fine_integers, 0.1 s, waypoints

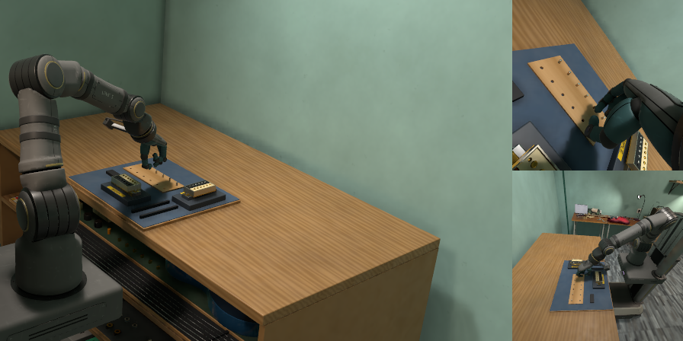R 482 237 60, 0 -1 -100, 99 17 -1, 2, tips 15 29 90, 15 50 92, 5 37 60. Base. Camera -619 -1243 843, 65 66 -38, 73 -67 10
48167,23665,6029,20231,24016,-137,192,1452,2901,9036,1501,5003,9206,506,3704,5985,0,0,0

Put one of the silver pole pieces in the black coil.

51910,25955,4351,20223,24013,61,170,1460,2903,9038,1466,4997,9194,506,3704,6185,-2,-14,-1
